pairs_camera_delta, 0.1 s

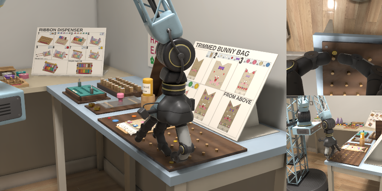R 74 161 981, -1 96 27, -50 -24 83, 12, tips 0 -19 158, 30 125 157, 0 17 160, -30 125 157. Base. Camera 426, 0 -97 -26

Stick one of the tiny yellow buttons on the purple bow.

position x=+0 y=+4 z=+3 rotation rx=-0.5 ry=+0.1 rz=-0.5 grip=+1 thumb thumb_x=+0 thumb_y=+0 thumb_z=+0 index index_x=+0 index_y=+0 index_z=+0 middle middle_x=+0 middle_y=+0 middle_z=+0 ring ring_x=+0 ring_y=+1 ring_z=+0 | base forward=+0 left=+0 turn_left=+0.0
